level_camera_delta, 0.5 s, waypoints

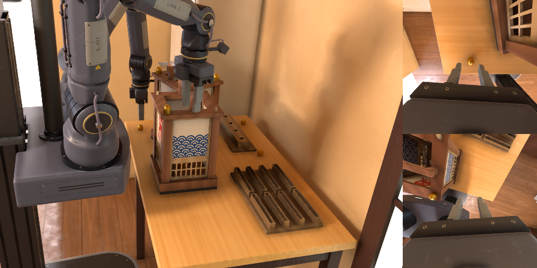R 0 415 1013, -1 100 1, 62 1 -79, 36. L -201 689 1538, 0 100 0, 18 0 -98, 40. Base. Camera 756, 3 44 90, 100 -6 0

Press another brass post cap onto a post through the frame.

R622477334499538499500 L499514499500500500499 B500500500
